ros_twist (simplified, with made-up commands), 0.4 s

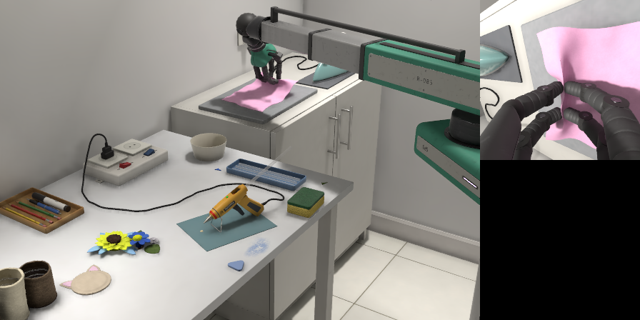R 280 -859 870, -46 -30 -84, 70 47 -54, 0, tips 18 -3 146, 18 12 146, -18 11 146, -18 -4 147. Camera 931 1190 1555, -22 -88 -42, -97 26 -2

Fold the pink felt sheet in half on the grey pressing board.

twist: {linear: {x: 0.105, y: 0.069, z: 0.097}, angular: {x: -0.33, y: 0.50, z: 0.00}}
gripper: {position: 0.000}
thumb: {thumb_x: 0.000, thumb_y: 0.000, thumb_z: 0.000}
index: {index_x: 0.000, index_y: 0.000, index_z: 0.000}
middle: {middle_x: 0.000, middle_y: 0.000, middle_z: 0.000}
ring: {ring_x: 0.000, ring_y: 0.000, ring_z: 0.000}
